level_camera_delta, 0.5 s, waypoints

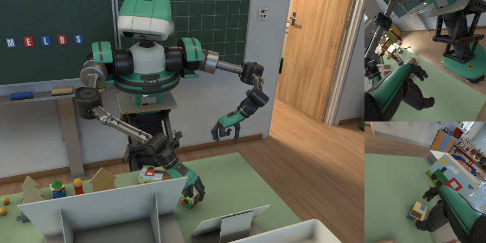R 35 711 850, 9 98 15, 84 1 -54, 61, tips 15 9 124, 24 85 126, 7 85 125, -10 41 66, -22 39 60. L 188 629 1094, 0 100 1, 100 0 -8, 55, tips 15 -12 124, 24 -82 125, 6 -82 125, -10 -40 66, -22 -39 60. Camera 772, 1 45 89, 100 -1 0

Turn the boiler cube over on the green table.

R496511502500500499493t500502500i500498500m500498500r500499500l501500500 L500500500500500500501t500500500i500500500m500500500r500500500l500500499
